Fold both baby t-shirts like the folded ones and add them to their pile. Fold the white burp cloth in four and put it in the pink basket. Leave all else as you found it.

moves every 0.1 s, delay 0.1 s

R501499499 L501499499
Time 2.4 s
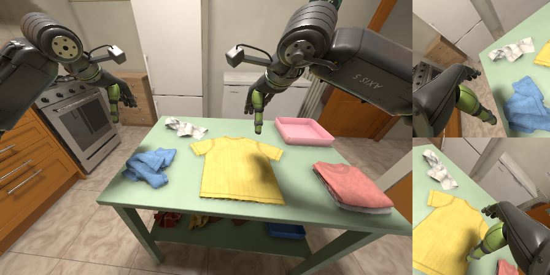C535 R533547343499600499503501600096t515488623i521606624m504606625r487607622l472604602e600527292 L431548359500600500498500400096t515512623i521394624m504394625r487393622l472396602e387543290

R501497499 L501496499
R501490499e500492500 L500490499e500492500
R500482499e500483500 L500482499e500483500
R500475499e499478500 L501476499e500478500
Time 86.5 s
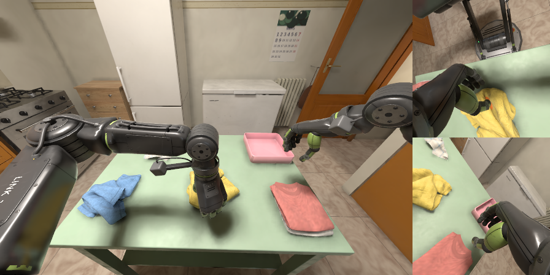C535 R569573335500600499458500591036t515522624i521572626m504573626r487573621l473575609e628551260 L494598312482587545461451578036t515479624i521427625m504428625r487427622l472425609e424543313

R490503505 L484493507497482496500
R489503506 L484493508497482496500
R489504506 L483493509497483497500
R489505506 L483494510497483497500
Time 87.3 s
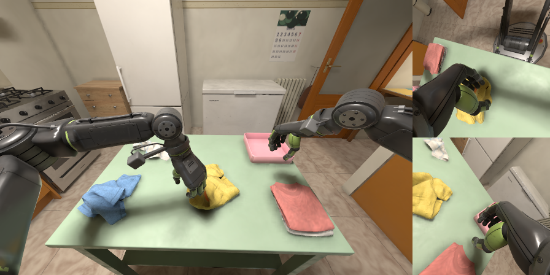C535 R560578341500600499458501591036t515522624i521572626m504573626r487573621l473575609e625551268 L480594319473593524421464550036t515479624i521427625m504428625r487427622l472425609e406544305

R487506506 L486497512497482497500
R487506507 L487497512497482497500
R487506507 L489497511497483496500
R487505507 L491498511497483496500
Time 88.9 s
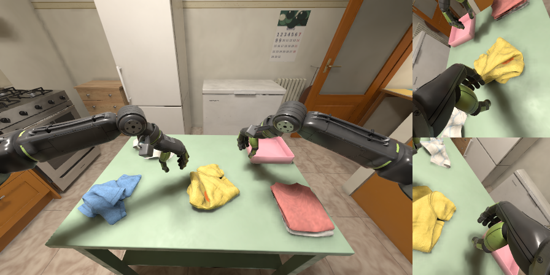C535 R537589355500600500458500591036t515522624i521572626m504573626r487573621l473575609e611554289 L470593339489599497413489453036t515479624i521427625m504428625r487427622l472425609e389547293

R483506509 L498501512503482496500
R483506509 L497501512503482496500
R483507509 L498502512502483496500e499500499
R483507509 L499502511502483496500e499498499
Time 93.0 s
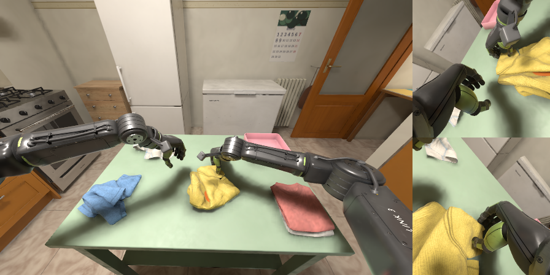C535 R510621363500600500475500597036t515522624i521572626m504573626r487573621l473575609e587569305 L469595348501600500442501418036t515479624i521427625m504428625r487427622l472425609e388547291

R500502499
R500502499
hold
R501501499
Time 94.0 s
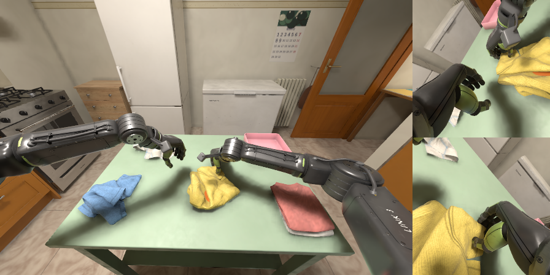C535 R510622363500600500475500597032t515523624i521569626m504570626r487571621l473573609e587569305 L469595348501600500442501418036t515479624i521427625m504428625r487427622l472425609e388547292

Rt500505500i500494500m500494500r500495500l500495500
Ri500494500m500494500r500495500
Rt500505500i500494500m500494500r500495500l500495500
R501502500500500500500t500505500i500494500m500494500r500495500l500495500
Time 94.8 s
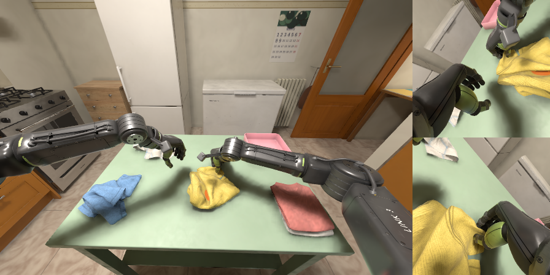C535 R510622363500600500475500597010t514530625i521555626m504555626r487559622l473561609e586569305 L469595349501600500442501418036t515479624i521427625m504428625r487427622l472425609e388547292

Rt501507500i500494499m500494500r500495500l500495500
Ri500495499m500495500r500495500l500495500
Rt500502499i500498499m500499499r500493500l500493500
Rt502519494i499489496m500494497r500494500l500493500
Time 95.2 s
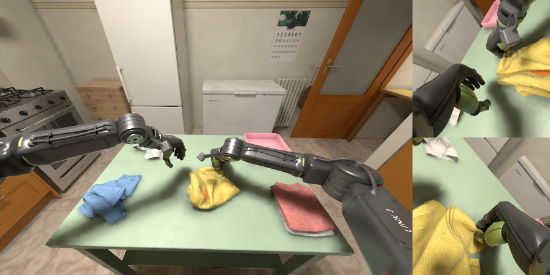C535 R510622363500600500475500597002t515534626i521550626m504550626r487552622l472555609e586569305 L469595349501600500442501418036t515479624i521427625m504428625r487427622l472425609e388547292

R501502499t504534484i498481491m501490494
Rt506544476i497477487m501487493
hold
hold
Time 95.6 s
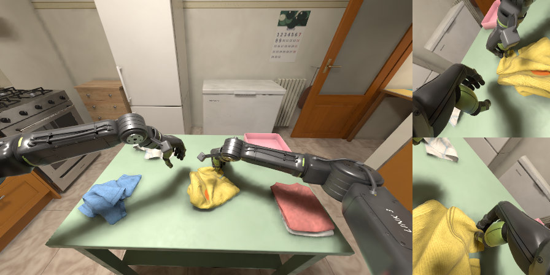C535 R510622363500600500475500597000t515535625i521550625m505549625r487547622l472549609e586569305 L469595348501600500442501418036t515479624i521427625m504428625r487427622l472425609e388547292

Rt506542477
R501502499i497475487
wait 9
R502497499
R503490499500499500500
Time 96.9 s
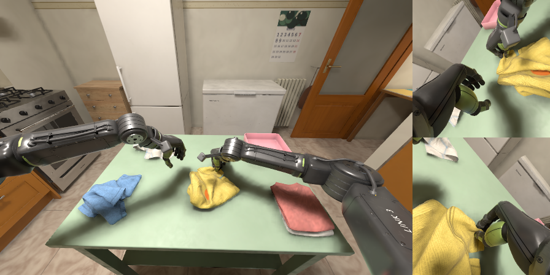C535 R510622363500600500475500597000t515536624i521550626m506549625r487547622l472549609e586570305 L469595349501600500442501418036t515479624i521427625m504428625r487427622l472425609e388547292

R507482499
R511476500500499500500
R517478500500498500500
R522483499
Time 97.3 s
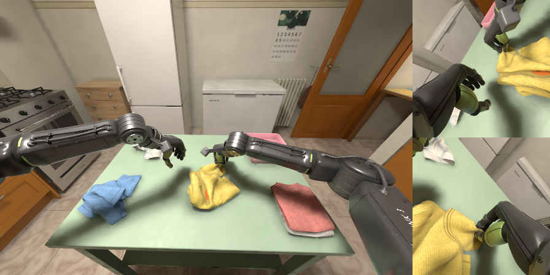C535 R514615363500600500473500596000t515536624i521550626m506549625r487547622l472549609e589567304 L469595348501600500442501418036t515479624i521427625m504428625r487427622l472425609e388547291

R525488499500499500500
R527491499500499500500
R527494499
R527495498500499500500e518496488
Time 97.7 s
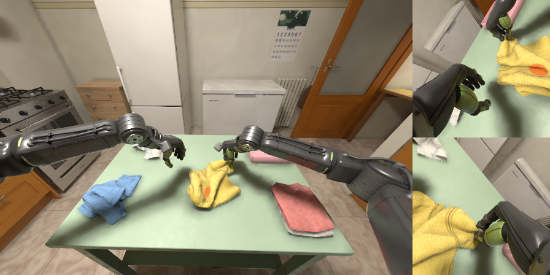C535 R524611363500600500471500596000t515536624i521550626m506549625r487547622l472549609e597564300 L469595348501600500442501418036t515479624i521427625m504428625r487427622l472425609e388547291

R527496498e520495486
R527497498500499500500
R522498498
R516498499 L500499500
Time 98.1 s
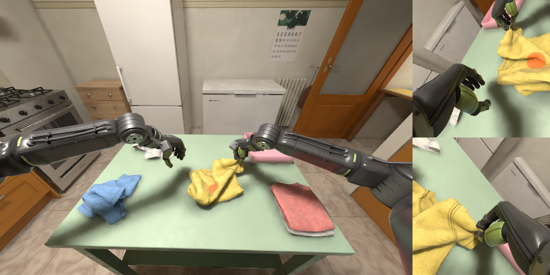C535 R536609363500600500470500595000t515536624i521550626m506549625r487547622l472549609e605562294 L469595348501600500442501418036t515479624i521427625m504428625r487427622l472425609e388547292

R508499499
hold
hold
hold
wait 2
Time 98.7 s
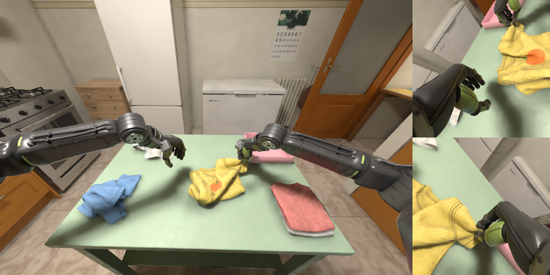C535 R539609363500600499470500595000t515536624i521550626m506549625r487547622l472549609e608562292 L469595349501600500442501418036t515479624i521427625m504428625r487427622l472425609e388547292

L506501501500498500500
L512504503500495500500
L518510506499493500500
L522514508500491501500
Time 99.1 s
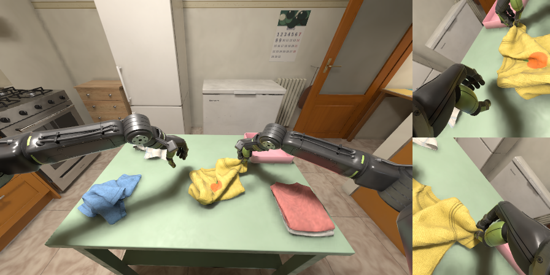C535 R539609363500600499470500595000t515536624i521550626m506549625r487547622l472549609e608562292 L472596350501600500446500416036t515479624i521427625m504428625r487427622l472425609e390547294

L523518507500489501500
L521521506500488500500
L516524505500488500500e520509515
L512525503501489500500e517510512
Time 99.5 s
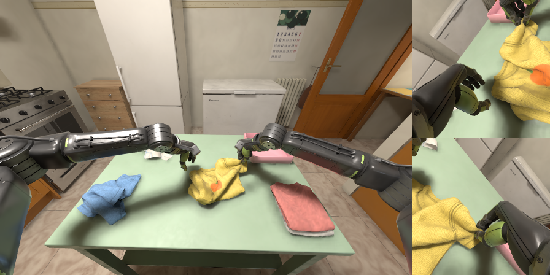C535 R538609363500600499470500595000t515536624i521550626m506549625r487547622l472549609e607562292 L482605353500600499460499408036t515479624i521427625m504428625r487427622l472425609e399550302

L507522501501492500500e512510508
L504516500500495500500
L501508500
hold
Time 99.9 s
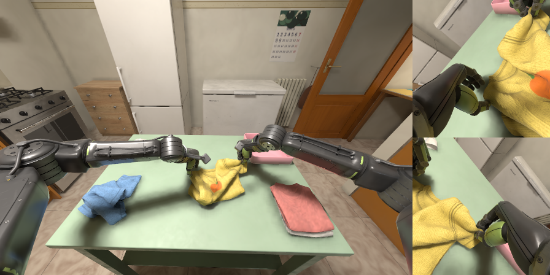C535 R539610363500600499470500595000t515536624i521550626m506549625r487547622l472549609e607562292 L485615354500600499470499404036t515479624i521427625m504428625r487427622l472425609e405555305

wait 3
L500499499
L500502499
L499505499
L499508499501500500500
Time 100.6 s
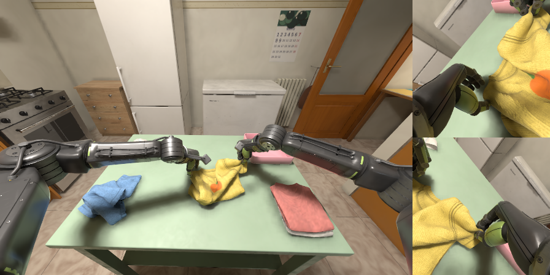C535 R539610363500600499470500595000t515536624i521550626m506549625r487547622l472549609e607562292 L484615354500600499470499404036t515479624i521427625m504428625r487427622l472425609e405555306

L499510500
L500510499
L500507499
L500504499
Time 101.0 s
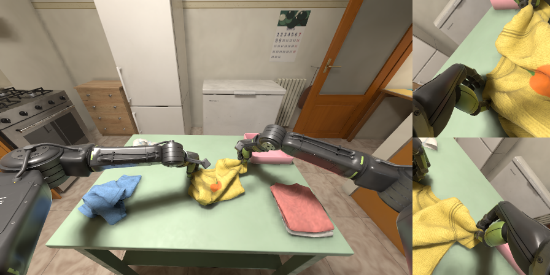C535 R539610363500600499470500595000t515536624i521550626m506549625r487547622l472549609e607562292 L484620354500600500470500404036t515479624i521427625m504428625r487427622l472425609e405558306

L500502499
L500501499
L500501499
L499502499
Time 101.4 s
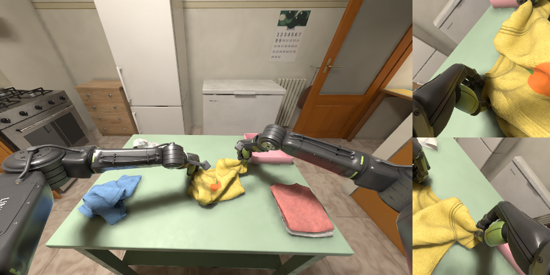C535 R539610363500600499470500595000t515536624i521550626m506549625r487547622l472549609e607562292 L484621354500600500470500404036t515479624i521427625m504428625r487427622l472425609e406559306

L499502499
L499502499
hold
L500502500
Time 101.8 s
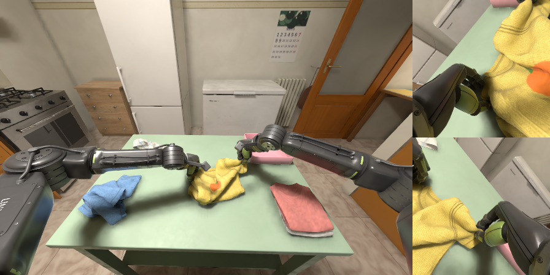C535 R539610363500600500470500595000t515536624i521550626m506549625r487547622l472549609e607562292 L484622354500600500470500404036t515479624i521427625m504428625r487427622l472425609e405559306

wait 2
L499502499i500500501
Lt500499500
Lt500498500
Lt500495500i500506500m500505500r500505500l500506500
L499502499500500500500
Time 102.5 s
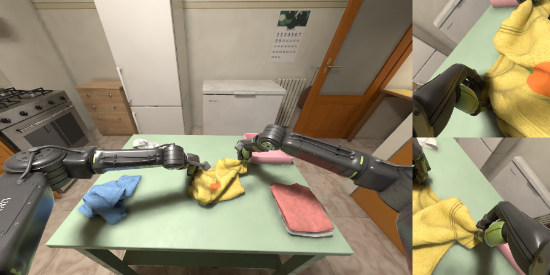C535 R539610363500600499470500595000t515536624i521550626m506549625r487547622l472549609e607563292 L484622355500600500470500405036t515479624i521429626m504428625r487427622l472425609e406560306

Lt500495500i500507500m500505500r500505500
L499502498t500496500i500506500m500505500r500505500l500505500
Lt500496500i500506500m500505500r500505500l500505500
Lt500496500i500507499m500505500r500505500l500505500
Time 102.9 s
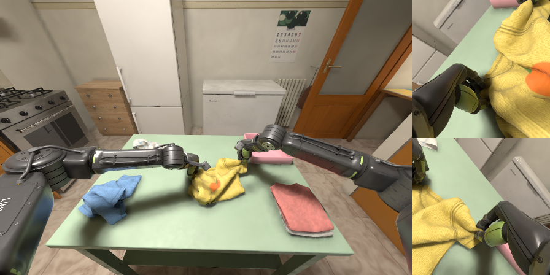C535 R538610363500600499470500595000t515536624i521550626m506549625r487547622l472549609e607563292 L484622355500600501470501405024t515474624i521435626m504435625r487434622l472433609e405560306

Lt500496500i500507499m500505500r500505500l500505500
Lt500495500i500506500m500505500r500505500l500505500
Lt500495500i500505500m500505500r500505500l500505500
Lt500495500i500505500m500505500r500505500l501505500
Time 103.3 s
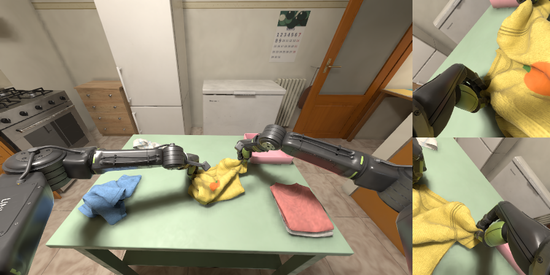C535 R539610363500600500470500595000t515536624i521550626m506549625r487547622l472549609e607563292 L484622355500600500470500405013t515470624i521443626m504441625r487440622l472439609e405560306

Lt500495500i500506500m500505500r500505500l501505500
Lt500494500i500506500m500505500r500505500l500505500
Lt500494500i500507499m500506500r500505500l500505500
Lt500493499i500506498m500506499r500505500l500505500
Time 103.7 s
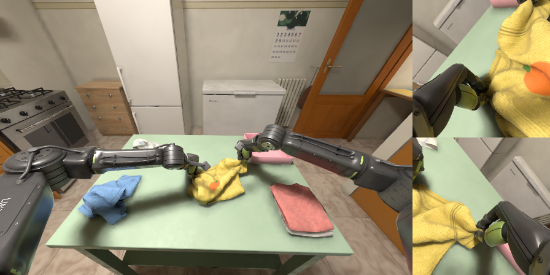C535 R539610363500600499470500595000t515536624i521550626m506549625r487547622l472549609e607562292 L484622355500600500470500405004t515466625i521448626m504447626r487446622l472445609e405560306

Lt500498499m500506499r500506500l500505500
Lt502482494i499510496m501505497
Lt504468486i498517492m501508495
Lt506457476i497523488m501510493
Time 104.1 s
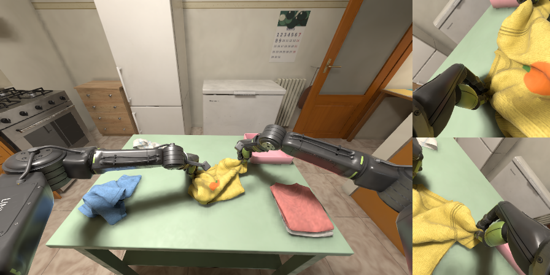C535 R539610363500600499470500595000t515536624i521550626m506549625r487547622l472549609e607563292 L484622355500600500470500405000t515465625i522451625m504450625r487453622l472450609e405560306

hold
L499501499t506459477
Li497525487
L499502499
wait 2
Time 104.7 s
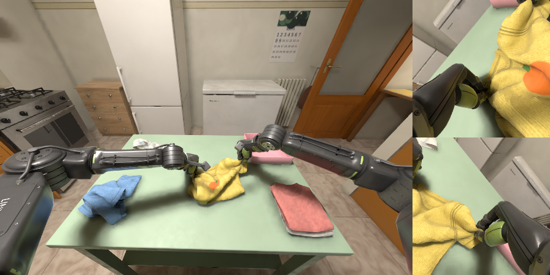C535 R539610363500600499470500595000t515536624i521550626m506549625r487547622l472549609e607563292 L484622355500600500470501405000t515461624i522449626m502453623r487453622l472451609e405560306

L500502499
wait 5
R502496498501499500500 L499494498501500500500
R504492497502499500500 L497484498502500499500
R505487497504500501500 L495471499503500499500
R506483496505500501500 L494462500503500499500
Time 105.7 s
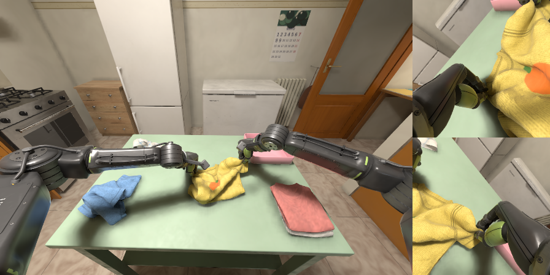C535 R540608362500600501469498595000t515536624i521550626m506549625r487547622l472549609e608562291 L484618354501600502470503405000t515461624i522449626m502453623r487453622l472451609e404559305

R507481496505500501500 L494458500504500499500
R506479498505500501500 L493459501505500499500
R504477499506500502500 L493459502506500498500e490482492
R502476500506500502500 L492460503506499498500e491482492
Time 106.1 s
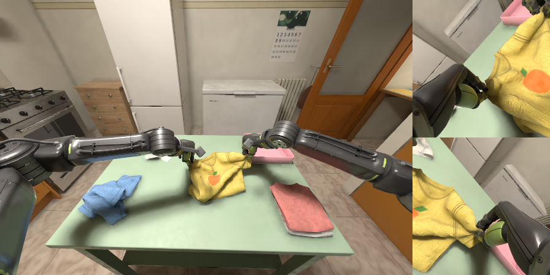C535 R542600362498600509469490595000t515536624i521550626m506549625r487547622l472549609e612560288 L481601355503600509470509405000t515461624i522449626m502453623r487453622l472451609e400552302

R502475501507500502500 L491460504507499498500e492486492
R501472503508500503500 L491460506507499498500e492487492
R501471504507499503500 L491461508507499498500e492488492
R502470505507500502500 L491461510508499498500e494489493
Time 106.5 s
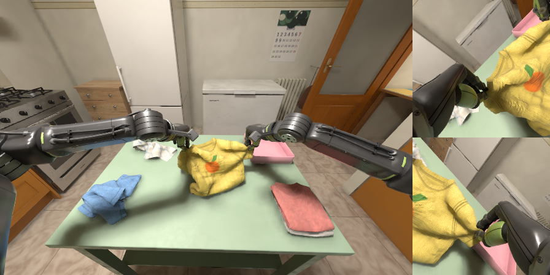C535 R543589364494598520470479593000t515536624i521550626m506550626r487547622l472549609e614558285 L478583358506598519472520406000t515461624i522449626m502453623r487453622l472451609e396545299

R502469507508500502500 L492462510508499498500e496489494
R500469507508500502500 L494462510507499497500e499489496
R501468507507500502500m500487493 L496462511507499497500e500489497
R501468508507501502500 L497462512508498498500t506461478
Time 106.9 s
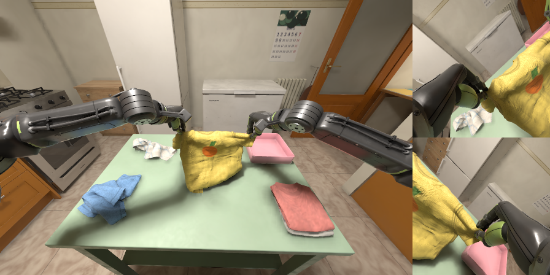C535 R543575367491595530471468590000t515537624i521550626m505550626r487547622l472549609e615555284 L475567363509595530475531408000t515461624i522448626m502453623r487453622l472451609e394540296

R501468510507501502500 L498461513508498499500
R501467512507502502500 L499462514507498498500
R501466514507502502500t506541477e495490505 L499463515507498498500
R500465515507502502500e494490506 L498463515507498498500
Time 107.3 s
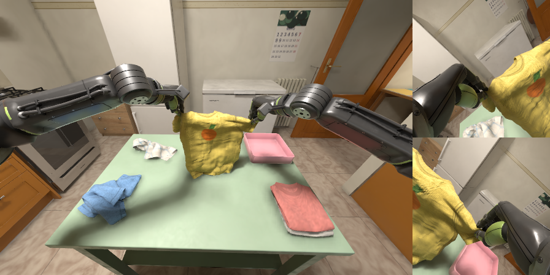C535 R544562373489591540474459587000t515537624i521551626m502548625r487547622l472549609e614552286 L474551370510591540478541412000t515460624i522448626m502453623r487453622l472451609e396535296

R500465516507502502500e492491508 L498463516507498498500
R500466517507502502500e491490508 L499465516507499499500i496527486
R500473515506501502500 L499472513506499499500
R500480510504501501500 L499480509504499499500
